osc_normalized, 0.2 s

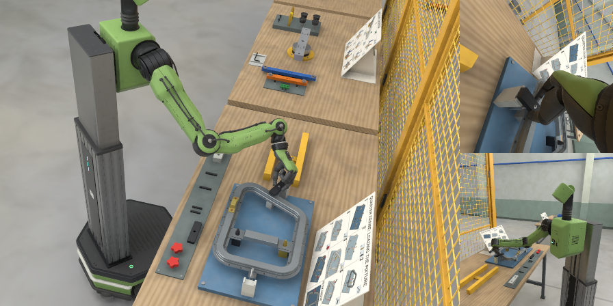R 378 -611 82, -49 -17 -85, 32 -95 1, 13, tips 15 28 124, 15 66 126, 7 45 63, -11 44 56. Base. Camera -646 -1652 1403, 46 62 -63, 84 -54 8

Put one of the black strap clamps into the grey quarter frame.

[-0.001, -0.001, -0.008, 0.009, -0.003, -0.035, 1.00, 0.000, 0.000, 0.000, 0.000, 0.000, 0.000, 0.000, 0.000, 0.000, 0.000, 0.000, 0.000, 0.000, 0.000, 0.000]
